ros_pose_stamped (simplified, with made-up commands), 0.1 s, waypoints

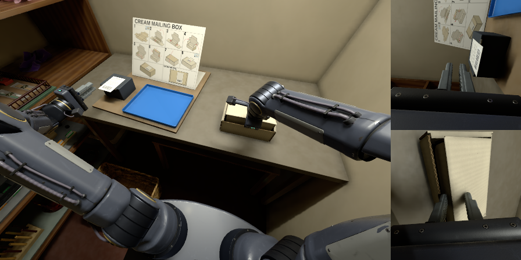R 493 -74 101, 51 -1 -86, 86 -1 51, 32. L 449 614 142, 100 -10 0, 0 1 -100, 12. Base. Head 16 52. Camera 42 22 546, 59 17 -79, 28 -96 0
right_pose: {position: {x: 0.4930, y: -0.0744, z: 0.1010}, orientation: {x: 0.685, y: 0.678, z: 0.186, w: 0.191}}
right_gripper: {position: 0.0315}
left_pose: {position: {x: 0.4487, y: 0.6142, z: 0.1419}, orientation: {x: -0.473, y: 0.526, z: -0.523, w: 0.476}}
left_gripper: {position: 0.0121}
base: {forward: 0.0000, left: 0.0000, turn_left: 0.000}
head: {pan: 0.279, tilt: 0.907}

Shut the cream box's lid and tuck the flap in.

right_pose: {position: {x: 0.4940, y: -0.0731, z: 0.0921}, orientation: {x: 0.708, y: 0.701, z: 0.056, w: 0.061}}
right_gripper: {position: 0.0299}
left_pose: {position: {x: 0.4637, y: 0.6200, z: 0.1046}, orientation: {x: -0.473, y: 0.526, z: -0.523, w: 0.476}}
left_gripper: {position: 0.0221}
head: {pan: 0.265, tilt: 0.908}
